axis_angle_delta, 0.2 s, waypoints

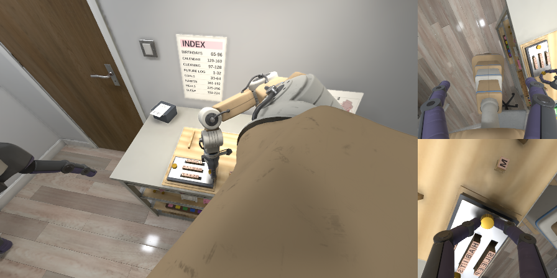R 213 -368 62, 0 0 -100, -70 72 0, 19, tips 0 -18 145, 0 18 147. L 347 -2 409, 0 0 -100, 0 -100 0, 126, tips 0 75 146, 0 -74 147. Base. Head -60 50. Camera 53 -70 698, 32 -56 -77, -87 -50 0

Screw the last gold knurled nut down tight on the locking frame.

right position: 0.0 -0.1 0.0; rotation: 0.00 0.00 -1.00 28.1; gripper: 0.5; thumb: 0.0 0.7 -0.2; index: 0.0 -1.3 -0.5
left position: 0.0 0.0 0.0
base: 0.0 0.0 0.0
head: 0.1 0.0
